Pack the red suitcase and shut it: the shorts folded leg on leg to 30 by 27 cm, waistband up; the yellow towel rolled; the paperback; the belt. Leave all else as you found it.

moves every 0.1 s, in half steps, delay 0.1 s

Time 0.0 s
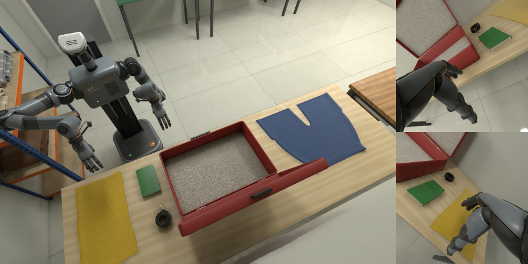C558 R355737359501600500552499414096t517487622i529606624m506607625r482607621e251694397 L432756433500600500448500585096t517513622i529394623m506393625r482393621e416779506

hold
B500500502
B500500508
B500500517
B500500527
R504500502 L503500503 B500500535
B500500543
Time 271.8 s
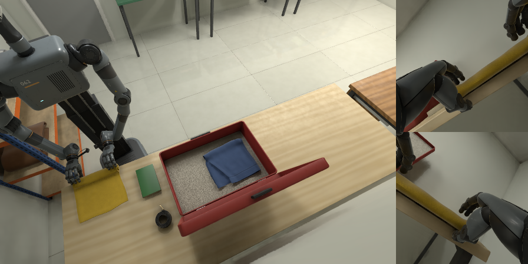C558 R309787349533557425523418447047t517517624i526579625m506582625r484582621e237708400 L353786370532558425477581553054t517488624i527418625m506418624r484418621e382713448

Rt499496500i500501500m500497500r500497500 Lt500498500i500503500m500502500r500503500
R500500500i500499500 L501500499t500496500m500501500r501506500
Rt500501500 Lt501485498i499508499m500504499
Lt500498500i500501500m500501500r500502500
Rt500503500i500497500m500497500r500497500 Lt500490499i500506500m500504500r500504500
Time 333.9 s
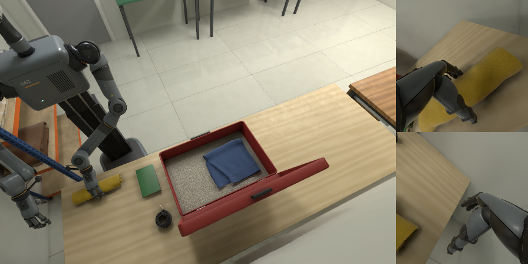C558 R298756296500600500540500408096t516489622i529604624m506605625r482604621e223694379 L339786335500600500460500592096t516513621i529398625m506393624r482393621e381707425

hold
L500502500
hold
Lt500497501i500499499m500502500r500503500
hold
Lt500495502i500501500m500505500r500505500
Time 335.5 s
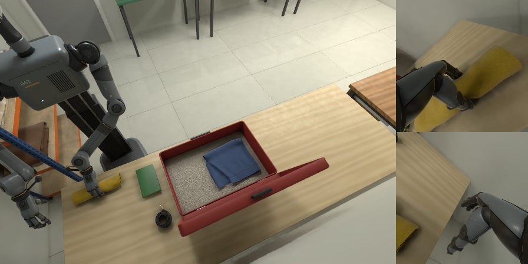C558 R298756296500600500540500408096t516489622i529604624m506605625r482604621e223694379 L338787334499600500460500592047t518477625i527417628m506410625r483405621e380707425

L501502499t501487494i499512494m500515498r501509500
Lt500494497i499509495m500511499
Lt499511502i501497498m500501500r500503500
Lt499528504i501485501m500489501r500497500
Lt499530503i502483501m500487501r500496500
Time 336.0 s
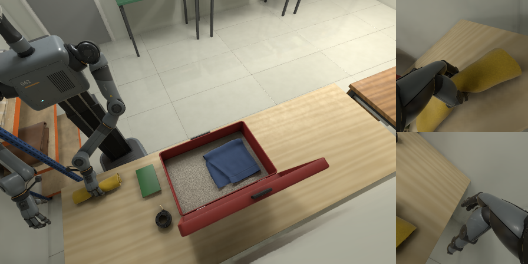C558 R298757296500600500540500408096t516489622i529604624m506605625r482604621e223694379 L339787334500600500460500592031t518470622i526424625m506421624r484413621e380707425

Lt499522501i501488500r500497500
hold
Lr500499500
hold
Li500499500r500503500
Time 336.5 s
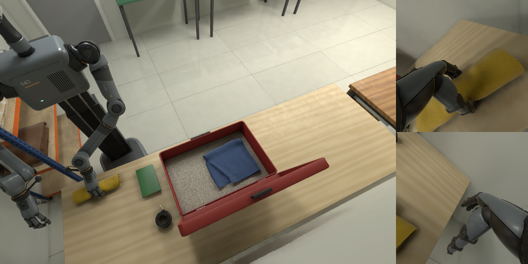C558 R298756296500600500540500408096t516489622i529604624m506605625r482604621e223694379 L339787334500600500460500592071t516497624i528409625m506410625r484410621e380707425

L500500500t501493500i500504500m500503500r500505500
Lt501500500i500501500m500502500r500502500
Lt501500500m500501500r500501500
Lt500487500i499507500m500505500r500504500
Lt501473497i499515499m500509499
Lt502468495i499518499m500510499
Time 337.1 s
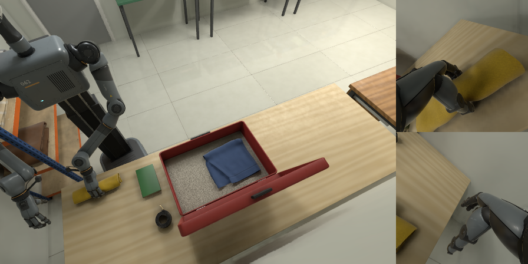C558 R298756296500600500540500408096t516489622i529604624m506605625r482604621e223694379 L339787334500600500460500592050t517483624i527418625m506416624r484416621e380707425

Lt501478495i499515498m500512499r501507500
L501500499t500491498i500508499m500507500r500505500
Lt499508502i500497500m500500501r500501500
Lt499522503i501488501m500492501r500495500
Lt499524503i501487501m500490501r499494500
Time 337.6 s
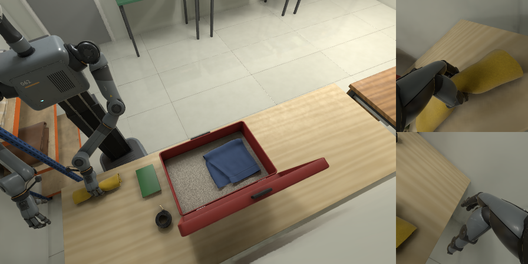C558 R298756296500600500540500408096t516489622i529604624m506605625r482604621e223694379 L339787334499600500460500592034t517474623i526425624m506422625r484419621e380707425

Lt499519501i501490500m500493500
Lt500509500
Lt500503500i500499500
hold
Lt500494500i500503500m500501500r501506500
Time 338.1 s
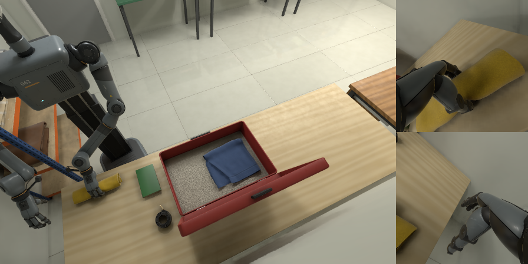C558 R298756296500600500540500408096t516489622i529604624m506605625r482604621e223694379 L339787334500600500460500592060t517492624i527415625m506415625r484415621e380707425

Lt501484499i499508500m500504500
L500500500t502473496i499514499m500507499
Lt502472494i499516498m500510498r500504500
Lt501481495i499513498m500510498r501507500
L501500499t500495499i500506499m500507499r501509500
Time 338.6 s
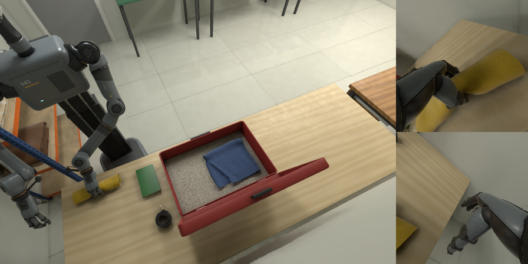C558 R298756296500600500540500408096t516489622i529604624m506605625r482604621e223694379 L339787334500600500460500592019t518464620i526431623m506426623r485424621e380707425

Lt500501501i500503500m500504500
Lt499508502i500498500m500500501r500501500
Lt499514503i501494501m500497501r500496500
L500500500t499515502i501493501m500496501r499494500
Lt499513502i501494501
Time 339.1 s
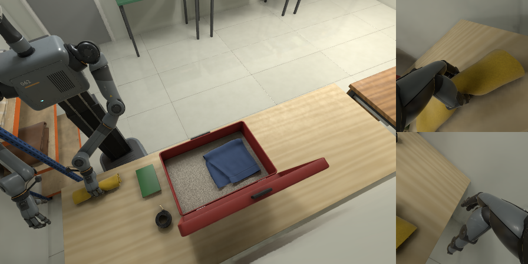C558 R298756296500600500540500408096t516489622i529604624m506605625r482604621e223694379 L339787334500600500460500592036t517478623i526426624m506425624r485425621e380707424

Lt500506500i500497500r500498500
Lt500502500i500499500
hold
Lt500498500r500505500
L501500499t501487498i500506499m500503499r501506500
Lt502476495i499512498m500506499
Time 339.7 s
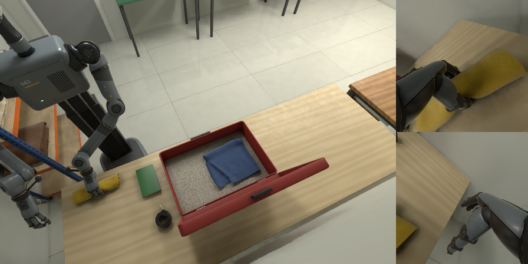C558 R298756296500600500540500408096t516489622i529604624m506605625r482604621e223694379 L339787333500600500460500592040t517481623i526424624m506424624r485426621e380707424

Lt503469491i499517496m500509498
Lt502476492i499515497m500509498r500503500
Lt501487496i499510498m500507499r500505500
L500500500t500493498i499508499r501506500
Lm500506500r501506500
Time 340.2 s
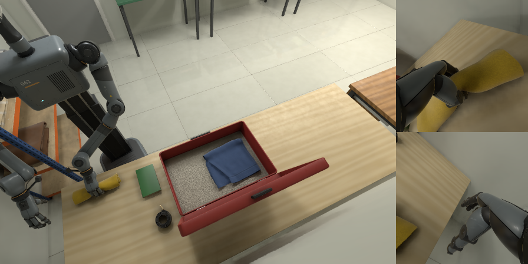C558 R298756296500600500540500408096t516489622i529604624m506605625r482604621e223694379 L339787333500600500460500592013t518462620i525434623m506432624r486432621e380706424

L501500499t500490497i499509498m500506499
Lt501485495i499512497m500508498r500504499
Lt501486495
Lt501488496i499510497r500504499
Lt500492498i499508498m500505499
Lt500495499i500505499m500504499
Lt499498500i500504500m500503500r500503500
Lt499499501i500503500m500502500
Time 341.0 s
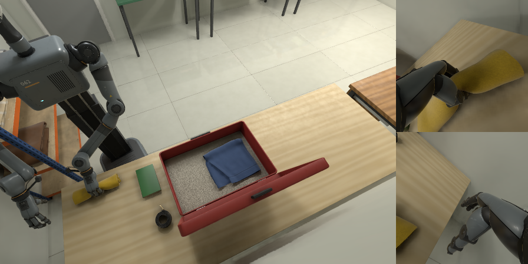C558 R298756296500600500540500408096t516489622i529604624m506605625r482604621e223694379 L339787333499600500460500592015t518466623i525435624m506434625r486437621e380706424

Lt499500501i500502500
Lt499500501r500503500
L500502500t500495498i500504499m500503499
L499502499500498497500t500490497i500506499m500504499
L499498499m500504499r500502499
L500494500
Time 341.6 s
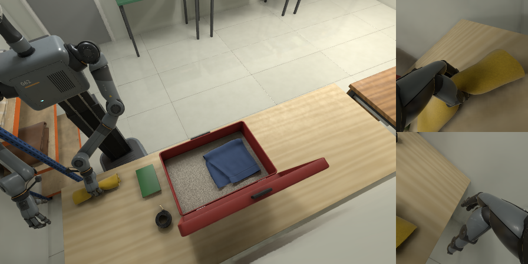C558 R298756296500600500540500408096t516489622i529604624m506605625r482604621e223694379 L339787333501600500459500591014t517466623i525437624m506436624r486439622e379706424

L500492500m500504499
L500490500i500505498r500502500
L500484500
L503476500
L503472500
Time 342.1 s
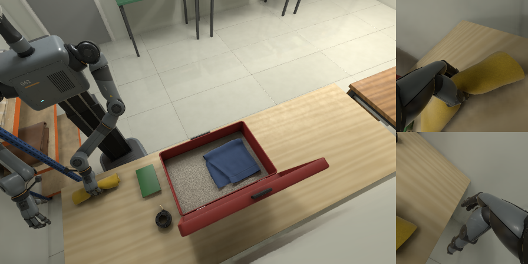C558 R298756296500600500540500408096t516489622i529604624m506605625r482604621e223694379 L340782333501600500459500591013t517466623i525437624m506436624r486440622e380706424

L503470500
L503470500
L503470500
L506466500501500501500
L513458502504500502500e527492499
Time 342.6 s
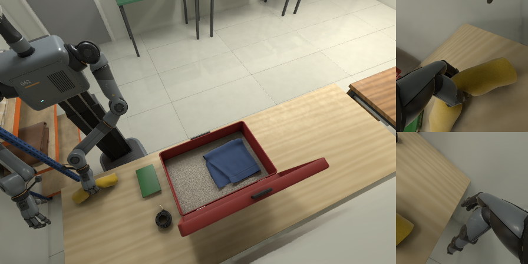C558 R298756296500600500540500408096t516489622i529604624m506605625r482604621e223694379 L340775333500600500459500591013t517466623i525437624m506436624r486440622e384706426

L520452503507500502500
L520450503507500502500
L520450503507500504500
L518450505507500504500
L518450505507500502500
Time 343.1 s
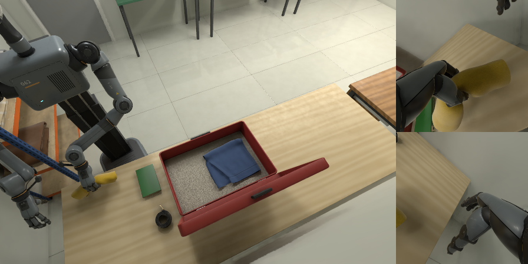C558 R298756296500600500540500408096t516489622i529604624m506605625r482604621e223694379 L345762334497600506460493591013t517466623i525437624m506437624r486440622e391704426

L520450503507500502500
L523454503507502502500e524488496
L528460506506500503500e527488499
L532464508506500503500
L534466509507500502500
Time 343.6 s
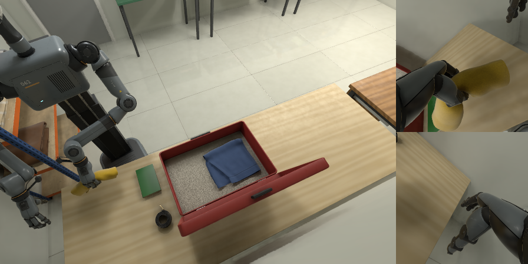C558 R298756296500600500540500408096t516489622i529604624m506605625r482604621e222694379 L353749336495599512460487591013t517466623i525438624m506437624r486440622e397702427

L534464509507500502500
L534464509506500503500
L525472506506500503500
hold
L503498500
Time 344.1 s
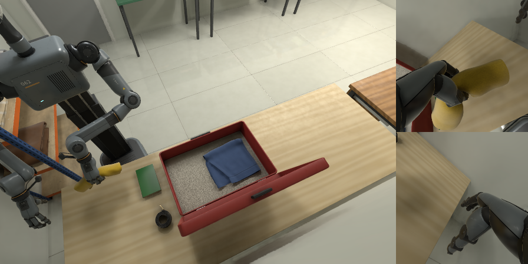C558 R298756296500600500540500408096t516489622i529604624m506605625r482604621e222694379 L359743338493598516460483590013t517466623i525438624m506437624r486440622e402700428

hold
hold
hold
hold
hold
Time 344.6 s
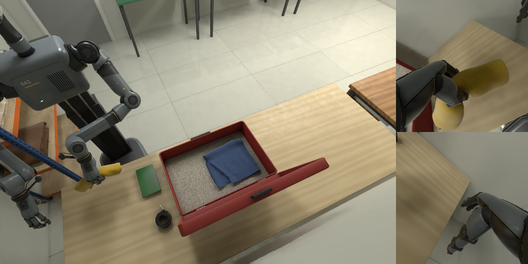C558 R298756296500600500540500408096t516489622i529604624m506605625r482604621e222694379 L359743338494598516460483590013t517466623i525438624m506437624r486440622e402700428

hold
hold
hold
hold
hold
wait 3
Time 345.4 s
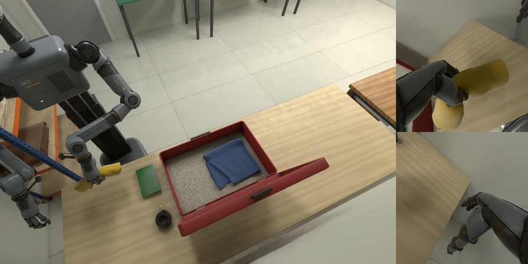C558 R298756296500600500540500408096t516489622i529604624m506605625r482604621e222694379 L359743338494598516460483590013t517466623i525438624m506437624r486440622e402700428

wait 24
L511490503
L524478505
L539468510501500501500
L549462511
L555458511501500501500
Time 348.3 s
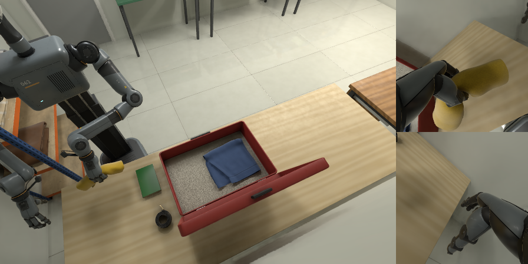C558 R298756296500600500540500408096t516489622i529604624m506605625r482604621e222694379 L368735340493598516460482590013t517466623i525438624m506437624r486440622e406698431

L556460513504500502500
L556464513e533480518
L556468510e532478519
L558474511501500501500e529482522
L559482513
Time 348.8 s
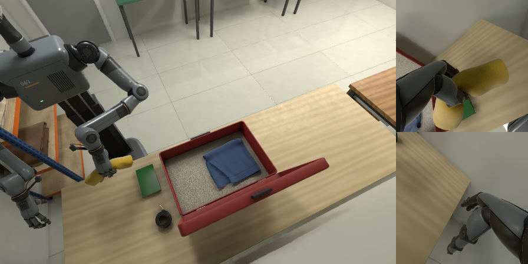C558 R298757296500600500540500408096t516489622i529604624m506605625r482604621e223694379 L382728342492598518461480590013t517466623i525438624m506437624r486440622e414693437

L560488514503500500500
L560488514503500500500
L562490513
L562492513501500501500
L563494514
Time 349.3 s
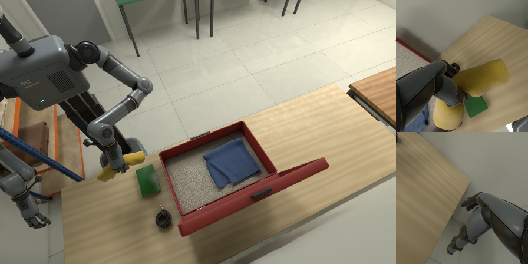C558 R298756296500600500540500408096t516489622i529604624m506605625r482604621e223694379 L398725346491598520461478589013t517466623i525438624m506437624r486440622e420690444

L565494513503500500500
L566494514503500500500
L566494514
L566494514501500501500
L566496514
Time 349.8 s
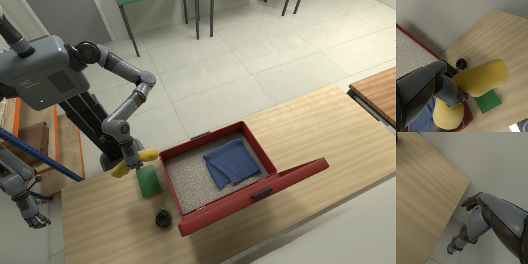C558 R298756296500600500540500408096t516489622i529604624m506605625r482604621e222694379 L418723350490597521461477589013t517466623i525438624m506437624r486440622e424686450

L565496516503500500500
L566496517
L565496516
L565498516501500501500
L566498517e514478515
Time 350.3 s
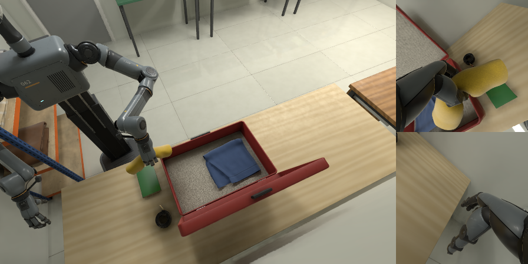C558 R298756296500600500540500408096t516489622i529604624m506605625r482604621e223694379 L435723355490597523462475589012t517466623i525438624m506437624r486440622e427681455

L565498519503500500500
L566500520
L566502520
L567504522501500501500
L572506523504500502500
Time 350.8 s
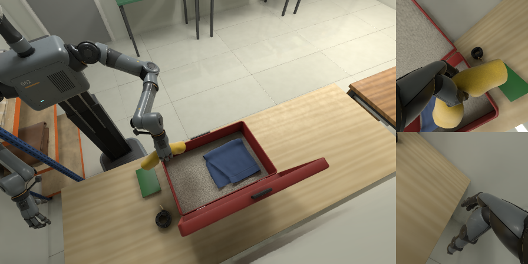C558 R298756296500600500540500408096t516489622i529604624m506605625r482604621e223694379 L452723360489596525462473588012t517466623i525438624m506437624r486440622e430677457

L572510523
L569514523
L566516523503500500500
L559516521
L550518518503500500500
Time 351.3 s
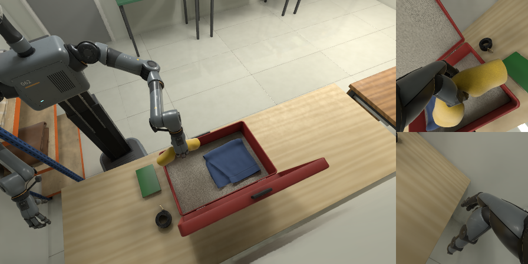C558 R298756296500600500540500408096t516489622i529604624m506605625r482604621e223694379 L470727366488596527462471588012t517466623i525438624m506437624r486440622e431674456

L543522517503500500500
L535530514503500500500
L528540512504500502500
L522554509
L520562506503500500500
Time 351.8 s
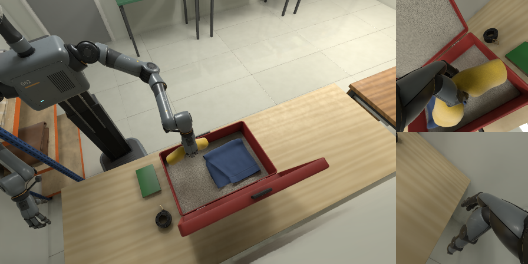C558 R298756296500600500540500408096t516489622i529604624m506605625r482604621e223694379 L479739370487594530463467587012t517466623i525438624m506437624r486440622e431676452

L511558506503500500500
L506542503503500500500
L503522503
L500506500
hold
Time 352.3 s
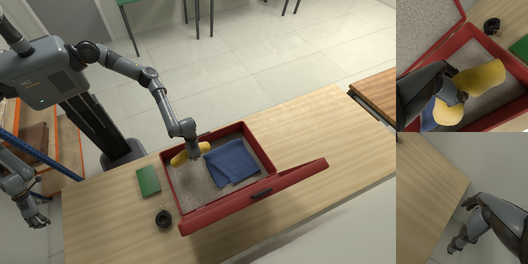C558 R298756296500600500540500408096t516489622i529604624m506605625r482604621e223694379 L481746370487594531463466586012t517466623i525438624m506437624r486440622e429678448

hold
L500500500
L500504500
L499510499501500501500
L497516497
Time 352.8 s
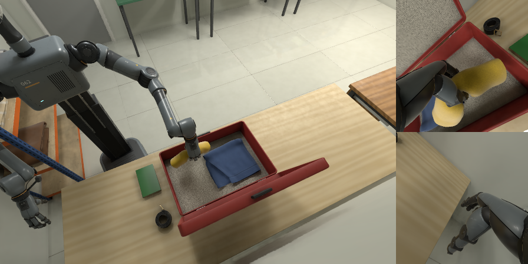C558 R298756296500600500540500408096t516489622i529604624m506605625r482604621e223694379 L481748370486594532463465586012t517466623i525438624m506437624r486440622e429679448

L497520497504500502500
L496522498504500502500
L497522497504498502500
L499522499504498502500
L497522497504500502500
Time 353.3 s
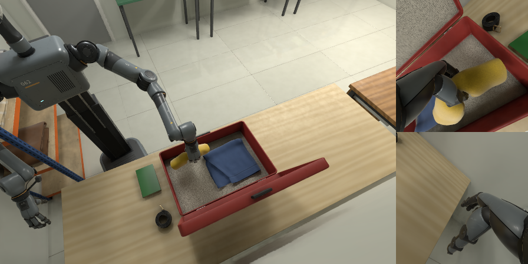C558 R298756296500600500540500408096t516489622i529604624m506605625r482604621e223694379 L480753370484592535463462585012t517466623i525438624m506437624r486440622e427680443

L497522500
L499522501503500500500
L497522506
L496520507503500500500
L495522510504500502500
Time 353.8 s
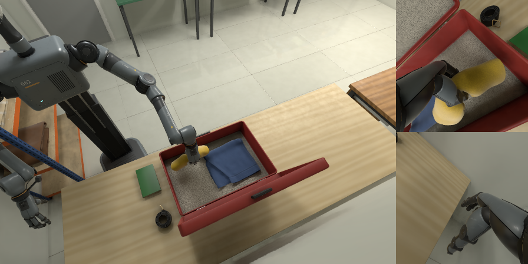C558 R298756296500600500540500408096t516489622i529604624m506605625r482604621e223694379 L479760371484591538463459583012t517466623i525438624m506437624r486440622e426681440

L494520508
L493520510501500501500
L494520511501500501500
L494520511504500502500
L493520510
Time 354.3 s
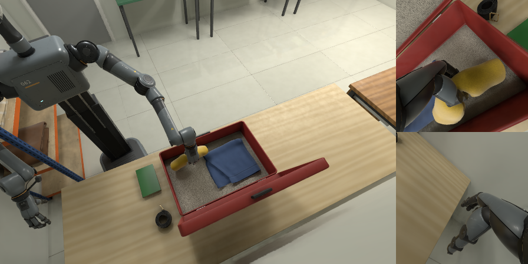C558 R298756296500600500540500408096t516489622i529604624m506605625r482604621e223694379 L478765373482590540464457583012t517466623i525438624m506437624r486440622e424683439

L494520508
L494520511501500501500
L494520511
L494520511503500500500
L494520511504500502500
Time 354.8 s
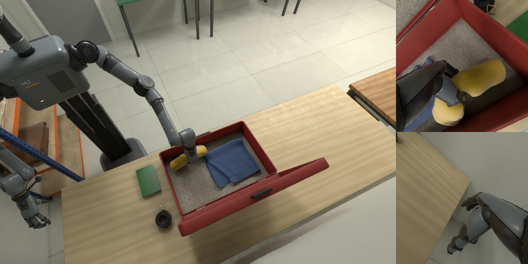C558 R298756296500600500540500408096t516489622i529604624m506605625r482604621e223694379 L476771376482589541464455582012t517466623i525438624m506437624r486440622e423685439

L494520511
L494520508
L495522510503500500500
L497520508
L498520507
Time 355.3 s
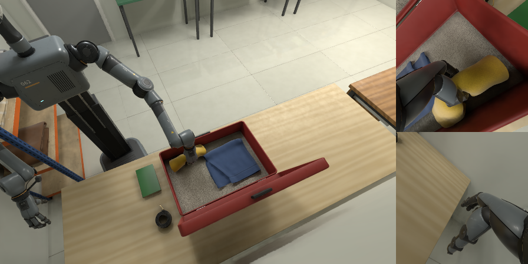C558 R298756296500600500540500408096t516489622i529604624m506605625r482604621e223694379 L475776379481588543464453581012t517466623i525438624m506437624r486440622e421686437

L497522506
L497520506
L498516504
L498512504
L499508501
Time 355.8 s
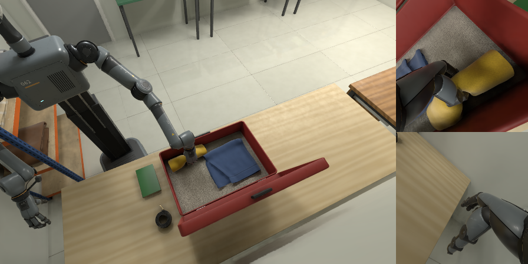C558 R298756296500600500540500408096t516489622i529604624m506605625r482604621e223694379 L474782380481588543464453581012t517466623i525438624m506437624r486440622e420687435

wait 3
Lt501493498
L500498500t501494499i500503500m500502500
Lt500495499i500502500m500501500
Lt500499500i500500501m500499500r500498500
Lt500504500i500498500m500497500r499495499
Lt500506500i500497500r499494499
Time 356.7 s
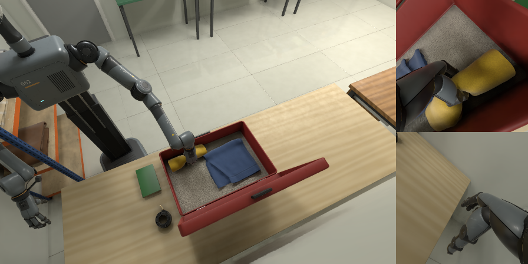C558 R298756296500600500540500408096t516489622i529604624m506605625r482604621e223694379 L474782380481588543464453581016t517468623i525436625m506435625r486438621e419687434

Lt500505500m500498500r500495499
Lt499504500i500498500r500498500
Lt499505500i500497500m500497500r500496500
L501498499t500505500
Lt500502500r500498500
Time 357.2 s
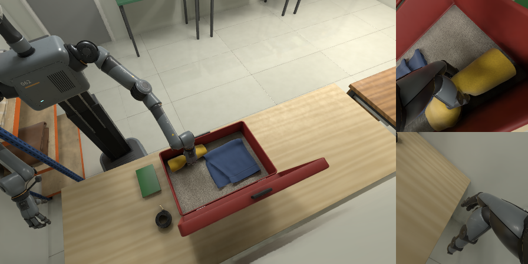C558 R298756296500600500540500408096t516489622i529604624m506605625r482604621e223694379 L474782380481588543464453581028t516476623i525432625m506432625r485431621e419687434

Lt500499500
Lt500501500i500497500m500497500r500497500
hold
L500498500
hold
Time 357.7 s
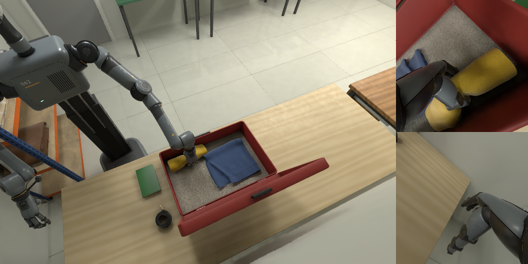C558 R298756296500600500540500408096t516489622i529604624m506605625r482604621e223694379 L474781380481588543464453581033t517478623i526428625m506428625r485428621e419687434

Lt500504500i500497500m500497500r500497500
Lm500497500
hold
hold
L500498500t500503500i500497500m500496500r500497500
L500498497
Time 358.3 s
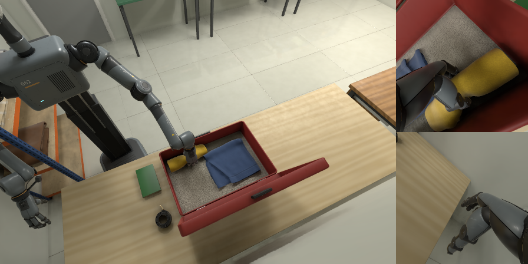C558 R298756296500600500540500408096t516489622i529604624m506605625r482604621e223694379 L474781380481588543464453581041t516482623i526425625m506424625r485424621e420687434

L500496497t500505500i500495500m500495500r500495500
L500496497497502500500t500504500i500496500r500496500
Lt500504500i500496500m500496500r500496500
L500496500t500505500i500496500m500496500r500496500
L501496499i500496500m500496500r500496500
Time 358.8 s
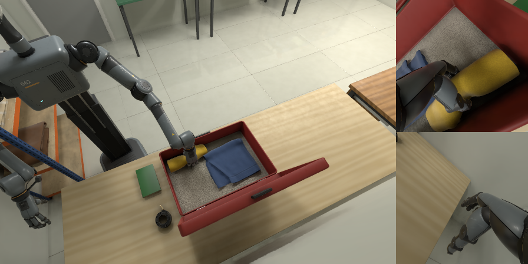C558 R298756296500600500540500408096t516489622i529604624m506605625r482604621e223694379 L474780379482589542465454582053t516488623i527418625m506418625r484418621e420687435

L501496499t500505500i500495500m500495500r500495500
L500496497
L500496497499500499500t500506500i501495500m500495500r500494500
L501496499t501504500r500497500
L501494499496500498500t501507500i501493500m500494500r499494500
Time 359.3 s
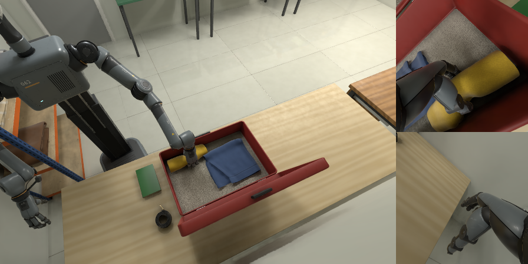C558 R298756296500600500540500408096t516489622i529604624m506605625r482604621e223694379 L475779378482589542465455582067t516495623i527411625m506411625r484411621e420687436

L502490496494500497500t500503500i500497500m500497500r500497500
L503490497494500497500t500507500i501493500m500493500r499493500
L502490496494500497500t500504500i500497500m500496500r500496500
L502492496493500498500t500508500i501492500m500492500r499492500
L503484494493500498500t500503500i500497500m500497500r500497500e511494523
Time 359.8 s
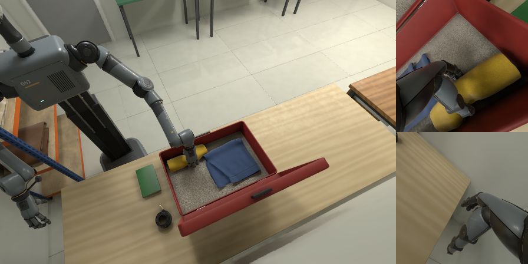C558 R298756296500600500540500408096t516489622i529604624m506605625r482604621e223694379 L475777377484591537464459584082t517502624i528404625m506404625r483404621e421687441

L502474496494498497500t500505500i500495500m500495500r500495500e513492531
L501468499494500497500t500504499i500496499m500496499r500496500
L500464497493500498500
L500464497493500498500t500503499i500498499m500496499r500496500
L500464497492500497500i500498500m500497500
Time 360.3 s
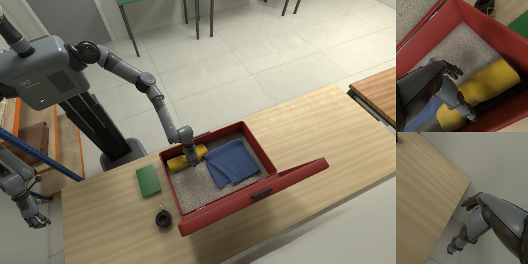C558 R298756296500600500540500408096t516489622i529604624m506605625r482604621e222694379 L476769376487594531462466586096t517510623i529397624m506397624r482397621e424686450

L499458496492500497500
L497446494490500495500i500499500
L494436494490500495500t500501500m500499500r500499500
L493434493489500497500
L493434490489500497500t501501500i500499500r500499500
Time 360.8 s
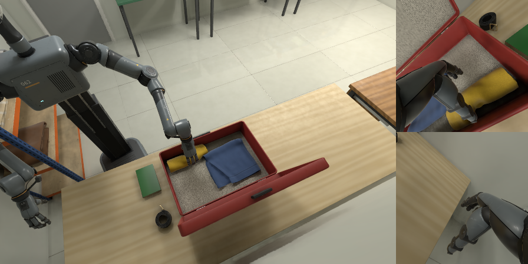C558 R298756296500600500540500408096t516489622i529604624m506605625r482604621e222694379 L475756374490597523461475589096t516512622i529395624m506394624r482394621e427683460

L493434493489500497500m500499500r500499500
L494448494492500497500
L497476497496500498500
hold
hold
